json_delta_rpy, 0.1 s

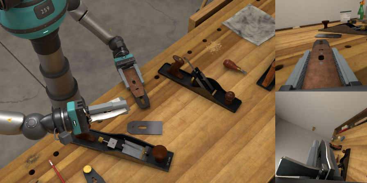R 513 -55 351, 50 87 1, 28 -15 -95, 12. L 270 191 19, 92 -37 -8, -38 -93 0, 52. Camera 927 -350 1080, -46 39 -79, 68 73 -4

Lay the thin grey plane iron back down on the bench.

{"right": {"grip": 0.00}, "left": {"position": {"x": 0.1, "y": -0.1, "z": -1.3}, "grip": 0.52}}
